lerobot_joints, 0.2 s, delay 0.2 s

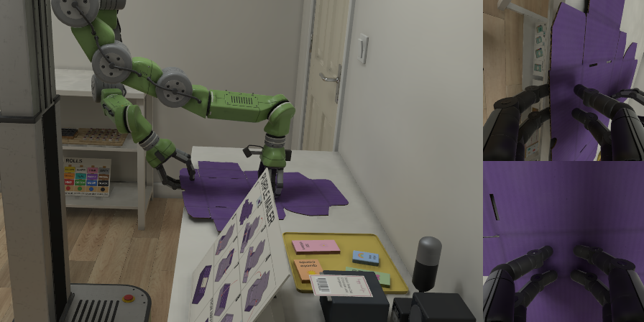R joints -9 29 25 29 33 -105 -55, 601 -112 16, -5 -1 -100, -12 99 0, 26, tips 18 -21 146, 18 21 146, -18 17 144, -18 -16 144. L joints -68 -26 33 86 -10 -99 -73, 349 -50 24, 66 8 -75, 74 9 66, 25, tips 18 21 147, 18 -21 147, -18 -21 147, -18 20 147. Torso joints 742. Base. Camera 420 -1680 689, 6 94 -34, 100 -4 5
{"right_j1.pos": -9.3, "right_j2.pos": 29.5, "right_j3.pos": 25.5, "right_j4.pos": 29.0, "right_j5.pos": 33.1, "right_j6.pos": -105.0, "right_j7.pos": -54.5, "right_grip.pos": 20, "right_thumb_x.pos": 18.4, "right_thumb_y.pos": -20.9, "right_thumb_z.pos": 145.8, "right_index_x.pos": 18.4, "right_index_y.pos": 20.8, "right_index_z.pos": 145.5, "right_middle_x.pos": -18.4, "right_middle_y.pos": 16.8, "right_middle_z.pos": 144.0, "right_ring_x.pos": -18.4, "right_ring_y.pos": -16.3, "right_ring_z.pos": 144.1, "left_j1.pos": -68.5, "left_j2.pos": -26.5, "left_j3.pos": 33.2, "left_j4.pos": 86.0, "left_j5.pos": -9.8, "left_j6.pos": -98.8, "left_j7.pos": -72.5, "left_grip.pos": 20, "left_thumb_x.pos": 18.4, "left_thumb_y.pos": 20.7, "left_thumb_z.pos": 146.9, "left_index_x.pos": 18.4, "left_index_y.pos": -20.7, "left_index_z.pos": 146.8, "left_middle_x.pos": -18.4, "left_middle_y.pos": -20.8, "left_middle_z.pos": 146.8, "left_ring_x.pos": -18.4, "left_ring_y.pos": 19.9, "left_ring_z.pos": 146.5, "t1.pos": 741.7, "forward.pos": 0.0, "left.pos": 0.0, "turn_left.pos": 0.0}

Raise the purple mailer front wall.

{"right_j1.pos": -9.3, "right_j2.pos": 31.0, "right_j3.pos": 23.3, "right_j4.pos": 27.7, "right_j5.pos": 32.5, "right_j6.pos": -103.6, "right_j7.pos": -55.0, "right_grip.pos": 29, "right_thumb_x.pos": 18.4, "right_thumb_y.pos": -26.1, "right_thumb_z.pos": 146.9, "right_index_x.pos": 18.4, "right_index_y.pos": 26.4, "right_index_z.pos": 147.5, "right_middle_x.pos": -18.4, "right_middle_y.pos": 34.2, "right_middle_z.pos": 149.8, "right_ring_x.pos": -18.4, "right_ring_y.pos": -34.9, "right_ring_z.pos": 149.9, "left_j1.pos": -70.3, "left_j2.pos": -28.2, "left_j3.pos": 35.7, "left_j4.pos": 89.4, "left_j5.pos": -12.4, "left_j6.pos": -103.4, "left_j7.pos": -71.6, "left_grip.pos": 20, "left_thumb_x.pos": 18.4, "left_thumb_y.pos": 20.9, "left_thumb_z.pos": 146.9, "left_index_x.pos": 18.4, "left_index_y.pos": -20.9, "left_index_z.pos": 146.5, "left_middle_x.pos": -18.4, "left_middle_y.pos": -20.9, "left_middle_z.pos": 146.5, "left_ring_x.pos": -18.4, "left_ring_y.pos": 20.2, "left_ring_z.pos": 146.6, "t1.pos": 740.9, "forward.pos": 0.0, "left.pos": 0.0, "turn_left.pos": 0.0}
